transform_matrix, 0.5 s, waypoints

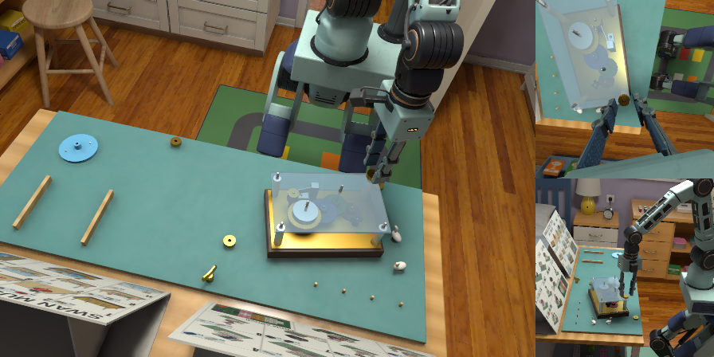R 395 119 142, 0 0 -100, -92 -38 0, 36. Base. Camera 980 -31 772, -61 -7 -79, -22 97 9
matrix: 0.384 -0.923 0.002 0.395 -0.923 -0.384 -0.002 0.119 0.003 -0.001 -1.000 0.142; gripper: 0.036
base: 0.000 0.000 0.000

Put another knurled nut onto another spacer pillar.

matrix: 0.800 -0.600 -0.003 0.386 -0.600 -0.800 0.001 0.127 -0.002 0.001 -1.000 0.164; gripper: 0.039
